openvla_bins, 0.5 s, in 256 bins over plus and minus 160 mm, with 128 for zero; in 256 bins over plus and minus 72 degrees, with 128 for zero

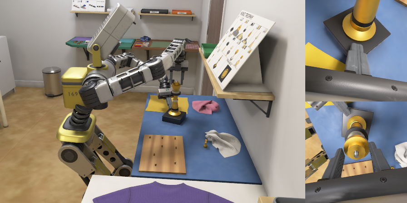R 131 -107 1527, -3 92 40, 100 4 -2, 47. L 109 35 1655, 23 88 -41, -95 11 -29, 0. Base. Camera 751, 2 -91 -41

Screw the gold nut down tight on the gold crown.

128 128 128 128 128 129 90 128 128 128 128 128 128 10 128 128 128
